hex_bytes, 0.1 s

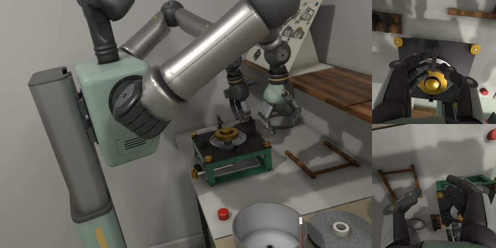R 238 427 889, -1 100 0, -99 -1 -12, 51, tips 0 -35 145, 23 33 146, 0 34 147, -23 33 147. L 152 454 1075, 13 99 11, 21 8 -97, 20, tips 0 20 145, 23 -18 147, 0 -18 146, -23 -18 146. Base. Camera 1448, -7 38 92, 99 17 0

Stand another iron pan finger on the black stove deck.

8057FC8028008008009738008008008008008008008008008008008007D47337C57F6804854D7C800800800800800800800800800800800800800800800
